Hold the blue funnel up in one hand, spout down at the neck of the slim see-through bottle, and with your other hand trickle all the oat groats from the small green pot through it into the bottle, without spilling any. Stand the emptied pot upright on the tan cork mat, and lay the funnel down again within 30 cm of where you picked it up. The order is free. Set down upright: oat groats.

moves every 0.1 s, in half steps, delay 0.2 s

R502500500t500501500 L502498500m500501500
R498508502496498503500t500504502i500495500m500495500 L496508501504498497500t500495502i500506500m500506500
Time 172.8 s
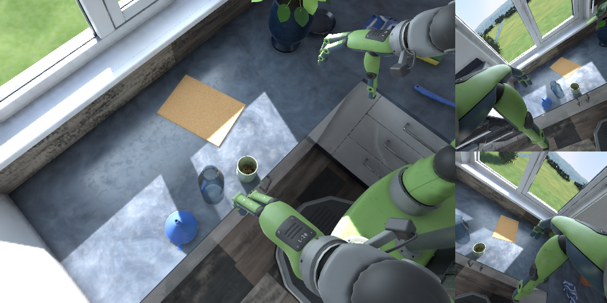C568 R568656358500600500429500570118t515472641i523610644m506610644e673640354 L519634265500600500571500430118t515527641i523390644m506390644e592646214

R492520503492492503500t500505502 L486526500510492496500t500489502i500512500m500512500
R485536506489488506500t500508501i500495500m500495500 L474546500515488494500t500489502i500512500m500512500
R479548507485484506500t500505501i500495500m500495500 L465560499521484491500t500492503i500512500m500512500
R471560511481480509500t500503500i500495500m500495500 L455574499526480488500t500490500i500512500m500512500
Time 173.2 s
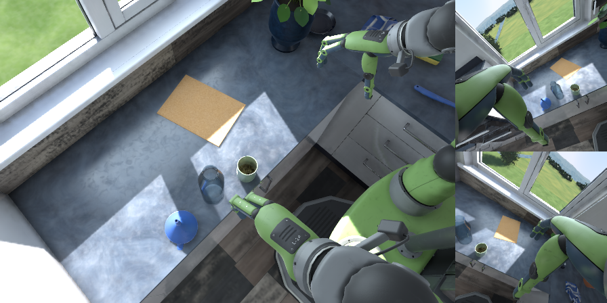C568 R567658358499600497427501568115t515477643i523606644m506606644e674640354 L518636265502600503573501432106t515519643i523399644m506399644e593646213

R465570512477476510500 L449588500532476487500t500492499i500512500m500512500
R461580512473474510500 L443598499534476486500i500512500m500512500
R459586513471474511500 L441602499536476486500t500495500i500512500m500512500
R456588515469474511500 L439606500537476488500t500492499i500512500m500512500
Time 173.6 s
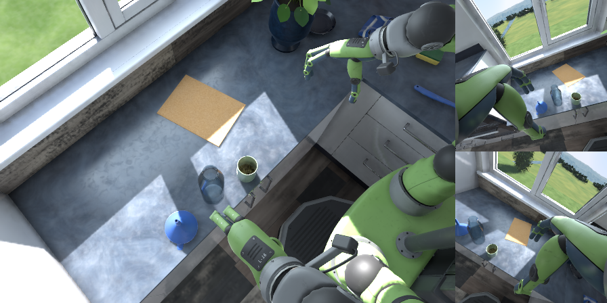C568 R561669359495599486419505558105t515481643i523600644m506601644e677640357 L510650266508598520581505442080t515508644i523414644m506414644e597648209

R454592515469474511500 L439608500539476488500t500491500i500505500m500506500
R452596516469474511500 L439610500541476487500t500493501i500505500m500505500
R452598516467476511500 L437612498541478487500t500490501i500504500m500503500
R450600516467478509500 L437616498541480489500t500490501
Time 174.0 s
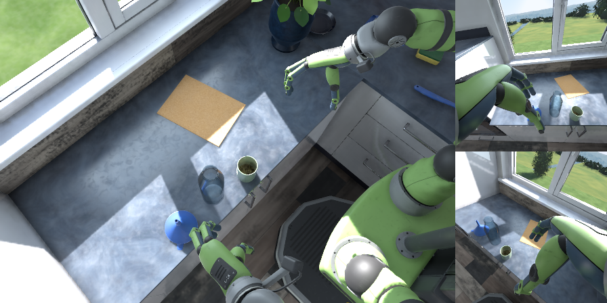C568 R553684360494594468410509543104t515481643i523600644m506601644e675641362 L499668267512590542589509455062t515502645i523426644m506426644e600650204

R448604516465480510500 L435618500541482489500t500494501i500501500
R448608516465480510500 L436620502541484489500t500493501i499506498m500504499
R448610516463482510500 L434620502543486489500t500498500i500499500m500501500
R450602516465486510500 L438614502539488490500t500496501i500502500m500501500
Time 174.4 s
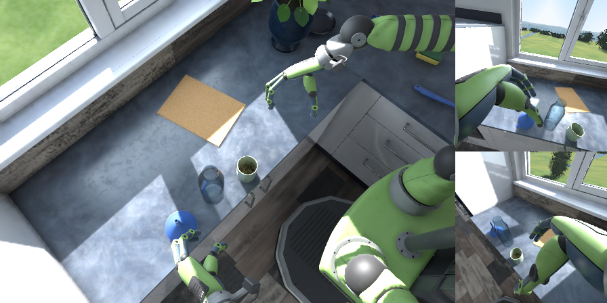C568 R544702362495586449405511528104t515481643i523600644m506601644e667644368 L487688269512575565594512469048t515492646i523430644m506429644e597652200

R456592513469490509500 L445604501535490490500t500499500i501497501m500498501e424534466
R461582510473494508500 L451592500531492491500m500499500
R465576510475494508500 L455586499531494491500i500498500
R465576510475496508500 L456584501529496491500
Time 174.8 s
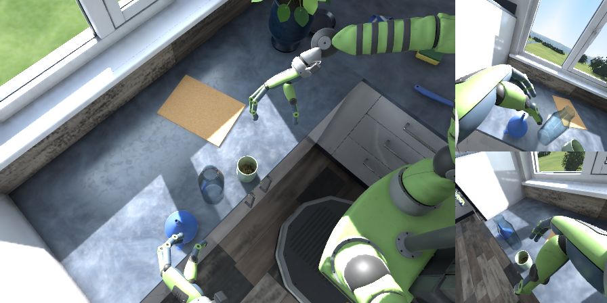C568 R534719364495574433402510518104t515481643i523600644m506601644e654652380 L476707270513557581597511477043t515489647i523431644m506430644e584658193

R465576510475496508500 L454586501529498491500
R463582510473498508500 L450592502531498491500
R461590508471498509500 L446602503535500488500
R458602505469500511500 L440614507536500486500
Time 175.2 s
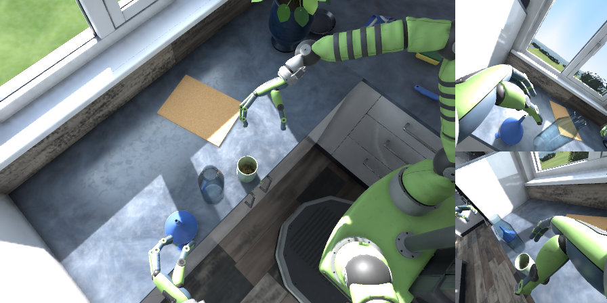C568 R528732365494563422401508514104t515481643i523600644m506601644e645662391 L468721271514541590598509481044t515489647i523430644m506430643e570669185

R460610500467500511500 L439622512538502484500
R466610491468502513500 L446624519538502484500
R473602484468502513500e462626565 L455624525538504484500e416672483
R484588476475502510500 L472612531528502487500
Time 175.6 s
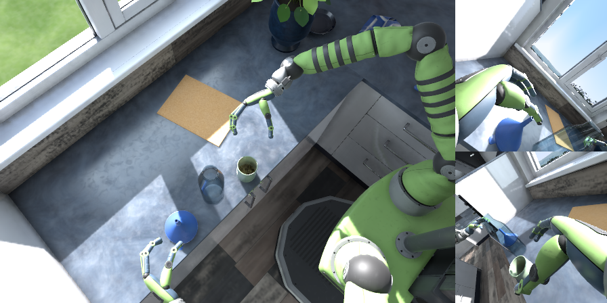C568 R520749365492547412401504512104t515481643i523600644m506601644e636679404 L457740272518518597598505481044t515489647i523430644m506430643e553696172

R492574475485502506500 L489594534517502491500
R498558472 L503570534
R502546473 L513550530
R503528479 L514530524
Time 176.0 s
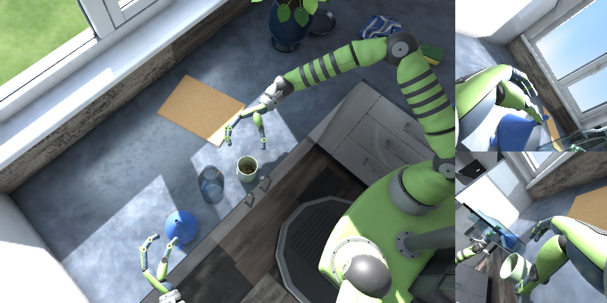C568 R516764361488535407401500512104t515481643i523600644m506601644e630698413 L452758278520500598598500480044t515489647i523430644m506430643e540722171

hold
hold
L502498500
hold
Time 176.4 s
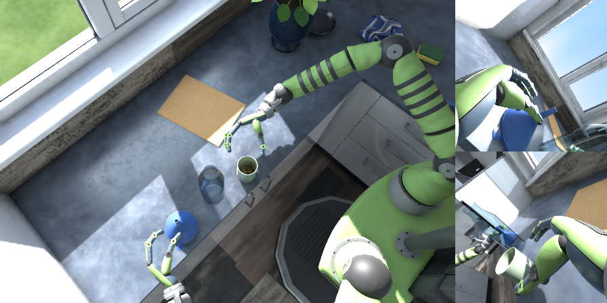C568 R516769358488534407401500513104t515481643i523600644m506601644e629704415 L454764282520500598598500480044t515489647i523430644m506430643e538730171

hold
hold
L504496499
R506498501 L506494499
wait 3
R504502485 L508496511
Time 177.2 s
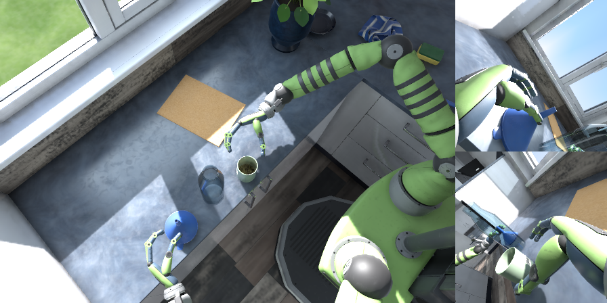C568 R516769358488534407401500513104t515481643i523600644m506601644e629704415 L454763282520500598598500480044t515489647i523430644m506430643e539730170

R505506471 L513494520
R507510456 L521494529
R509512452 L523494531
R510514450 L523496531
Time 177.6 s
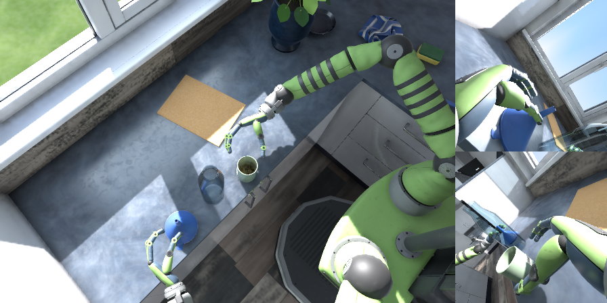C568 R517770356488534407401500513104t515481643i523600644m506601644e629704415 L455763283520500598598500480044t515489647i523430644m506430643e539730170

R510516450 L523496529
R511514454 L521498527
R510512458 L520498523
R509510466 L518498522
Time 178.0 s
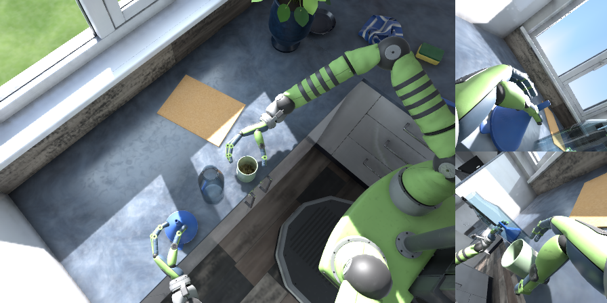C568 R518772347488534407401500513104t515481643i523600644m506601644e629707416 L458763288520500598598500480044t515489647i523430644m506430643e539733170

R508508472 L515496518
R505504483 L510496513
L507498505
hold
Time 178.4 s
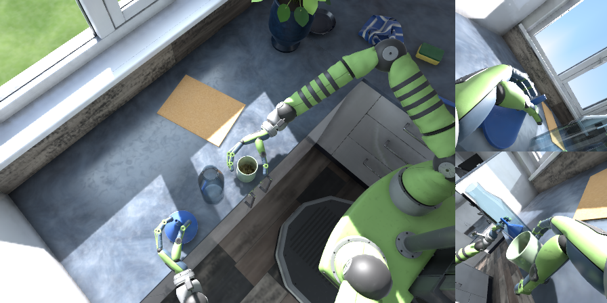C568 R519775341488534407401500513104t515481643i523600644m506601644e628710417 L461763292520500598598500480044t515489647i523430644m506430643e540736170

hold
hold
Rt500502500i500497500m500497500 Lt499498500i500502500m500502500
Rt500504500i500495500m500495500 Lt499496500i500505500m500505500
Rt500503501i500495500m500495500 Lt500496500
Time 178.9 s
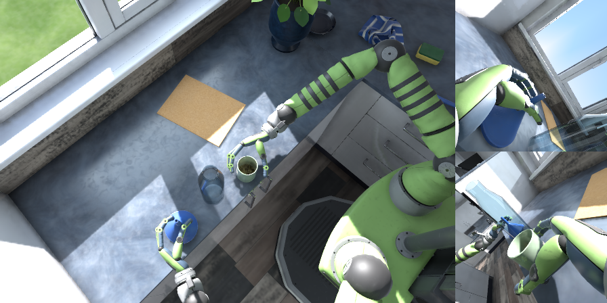C568 R519775340488534407401500513104t515481643i523600644m506601644e628711417 L461763293520500598598500480044t515489647i523430644m506430643e540737169

Rt499503502i500495500m500495500 Lt500496500i500505500m500505500
Rt500503499i500495500m500495500 Lt500495500i500504500m500505500
Rt500501501i500495500m500495500 Lt500495500i500504500m500505500
Rt500504499i500495500m500495500 Lt500495500i500505500m500505500
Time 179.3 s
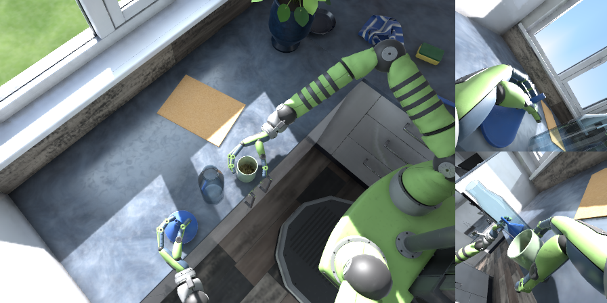C568 R519775340488534407401500513094t515485644i523594644m506594644e628711417 L461763293520500598598500480033t515484647i523436644m506436644e540737169

Ri500495500m500495500 Lt500495500i500504500m500505500
R504498499t500506498i500495500m500501500 Lt500495500i500505500m500505500
Rt500505499i500495500m500502500 Lt500495500i500505500m500505500
Rt500499500i500499500m500499500 Lt500501500i500505500m501500500
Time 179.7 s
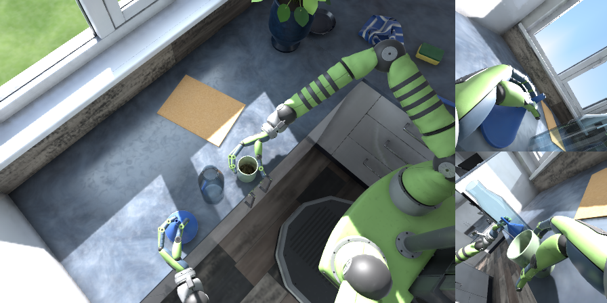C568 R519775340488534407401500513085t515488644i523587644m506589644e628711417 L461763293520500598598500480021t515478647i523441644m506442644e540737169

R502498500t500504502i500496500m500496500 Lt500501500i500505500m500499500
Rt500508503i499493499m500495499 Lt500496500i500501499m500502499
Rt501512504i499491499m500495499 Lt501490500i499502498m500504498
Lt501485500i499505497m500505498
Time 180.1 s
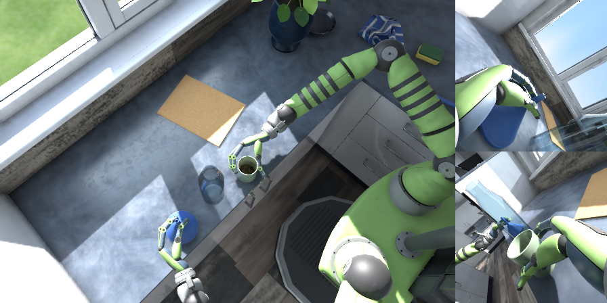C568 R519775340488534407401500513084t515489643i523586644m506589644e628711417 L461763293520500598598500480018t515477647i523446644m506443644e540737169

Lt501488500i499507497
Rt500508501m500495499 Li499508497m499507498
Rt500507501 Li498509497
hold
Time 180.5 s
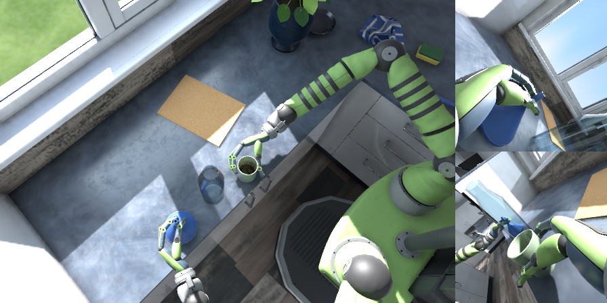C568 R519775340488534407401500513081t515491644i523586644m506589644e628711417 L461763293520500598598500480010t515470647i523445643m506445644e540737169

hold
R502488500 L502482502499500504500
R502476500 L502470502497500509500
R502464500 L504460501493500517500e502470500
R502458500500502500500 L504460501488500524500e500470502
R502454502500506500500 L504458501485500531500
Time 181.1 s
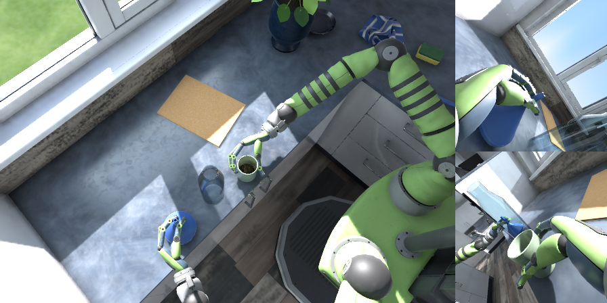C568 R519773340488534407401500513082t514491644i523586644m506589644e628710417 L461760293520502598598503480009t515470647i523445644m506446644e540736169

R503452504500510500500 L504456501483500535500
R503446504500512500500 L504452501482502539500
R503442504500514502500 L506450501480502542500
R501436504500514502500e532478509 L507452503480502542500
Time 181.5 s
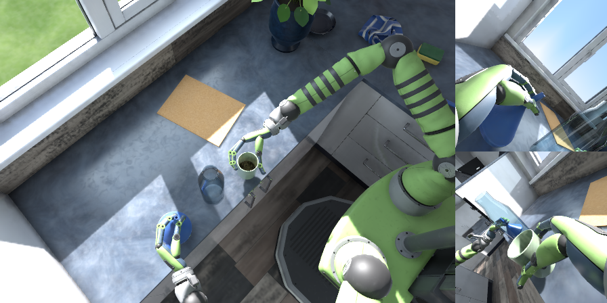C568 R518766340485534407401500517082t514491644i523586644m506589644e631705417 L462754293518514597596519479009t515470647i523445644m506446644e541731169

R499432506500516500500 L507452503480500542500
R497428509500518500500 L509452505482500541500t500492499i499508497
R495428509500518500500 L509452505482500541500
R494430511500518500500 L509452507482502541500
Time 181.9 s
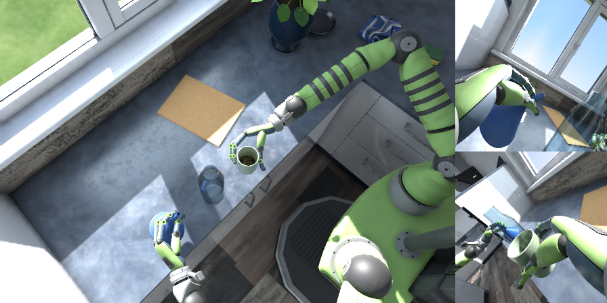C568 R517755341476534409403500525082t514491644i523586644m506589644e636702418 L462747293514530594588540475010t515470647i523445644m506446644e542726169

R492430511500518502500 L509452507480502542500
R490430514500518502500 L509452507480502542500
R489430518498518502500 L511454506480502542500
R487428518498518500500 L513454506482502541500
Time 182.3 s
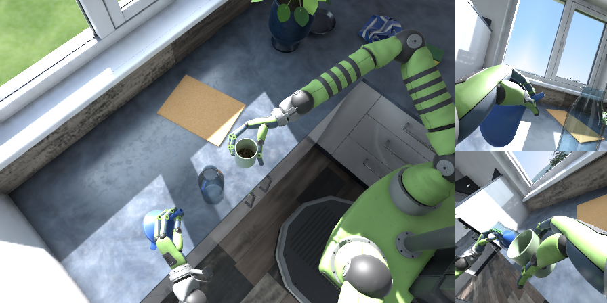C568 R515743343466535413407500536082t514491644i523586644m506589644e642706423 L462740294505543590576557468010t514471646i523445644m506446644e543722168

R487432518500518500500 L513454506482500541500
R485432519500518500500e498496498 L513454508482500541500
R483434519500518502500e495490495 L514454510480500542500
R483438519504516501500e493480491 L514456510480502542500
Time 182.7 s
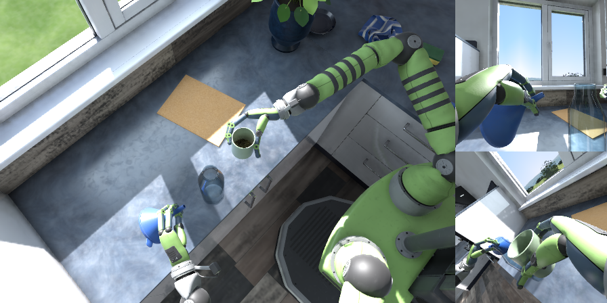C568 R512731346457534417411500546082t514491644i523586644m506589644e644712425 L463733295493553585559570461010t514471646i523445644m506446644e545718168

R482440517510516500500e494462485 L514456512482502541500
R484444517516514499500t502508502m500496500e495450481 L516458512482502541500
R486450514518512501500 L516458512482502541500
R488452512520512501500 L516458512483500543500
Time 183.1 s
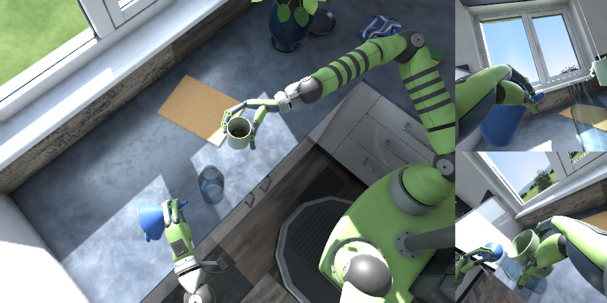C568 R508721350449537423416498555082t514491644i523586644m506589644e643708424 L464726297480559578540578452010t514471646i523445644m506446644e546713169

R488454514522512501500 L516458512483500543500
R488452512522512501500 L518458511482500541500
R486454514523512502500 L518460511480502542500
R486454514523512502500 L518460513480502542500
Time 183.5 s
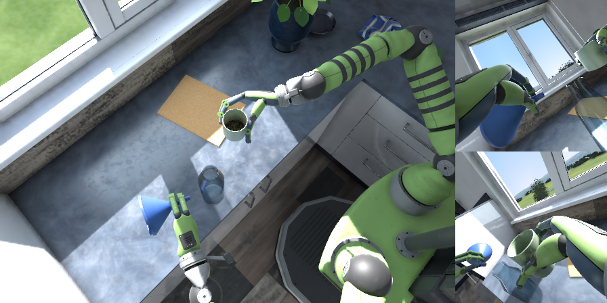C568 R505714353444546432420491560082t516491644i523586644m506589644e642698420 L466719298465559572519580443010t514471646i523445644m506446644e548710169

R486454514523512502500e492462473 L519462515482502541500
R488452512523512502500t500508502 L521462517482502541500
R487454510523512502500 L521464517483502543500
R487454510521512505500 L521464519483500543500
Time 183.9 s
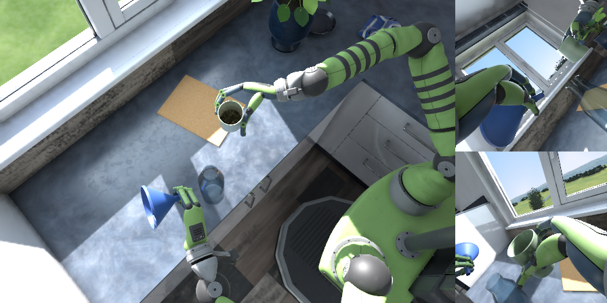C568 R501706356439554443425482563082t516491644i523586644m506589644e641690415 L468712300451557566499576434010t514471646i523445644m506446644e549706170

R487456510521512505500 L521468519482500541500
R485454510521512505500 L526470522482500541500
R487452508523510504500 L526472522482502541500
R485450506523508502500e483474468 L528476526483502543500
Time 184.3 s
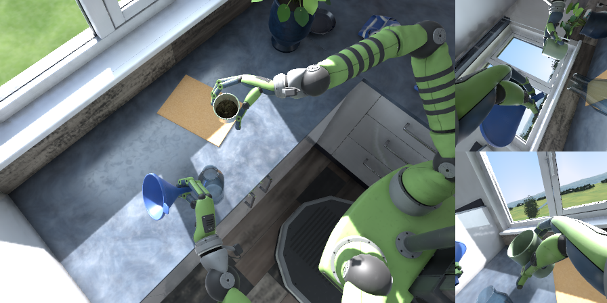C568 R498699359434560454430472566082t515491644i523586644m506589644e640684410 L470706303437549560481565427010t514471646i523445644m506446644e550702171

R485450504525506502500e483476468 L529482528483502543500
R484448501524504500500e479478467 L531488530483500543500
R484446499524502500500 L531494531482500541500
R485446494524500500500 L531500531482500541500
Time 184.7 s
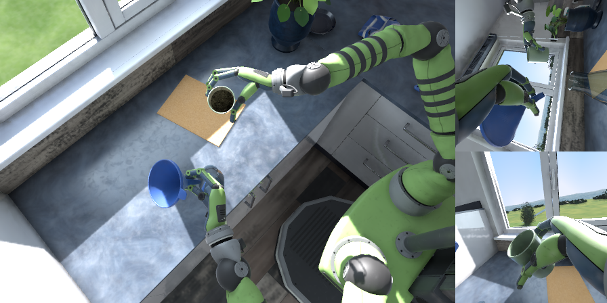C568 R495692360431564466433462564082t515491644i523586644m506589644e638679404 L474702307426537556465550421010t514471646i523445644m506446644e550699172

R486450490522500501500t499507502 L531506531482502541500
R489456483520500499500 L531510531482502541500
R491460481518502499500 L531514530482502541500
R493466479518500499500 L529516530482502541500e486488514
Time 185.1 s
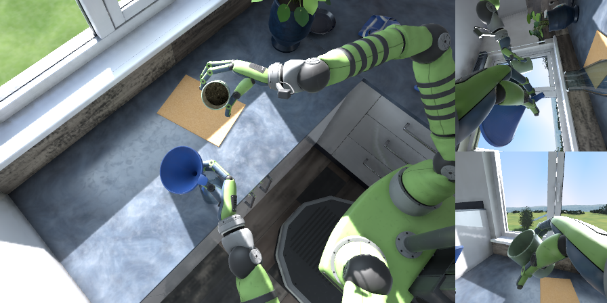C568 R491683360432569476433454558082t515491644i523585644m506589644e634674398 L478702313419523553454531417010t514471646i523445644m506446644e550695174

R497472478516500499500 L526518526484502539500
R499478478514500500500 L522518521487500534500
R501482478512500500500 L519520517488500528500
R501484480510500500500 L517520516491500520500
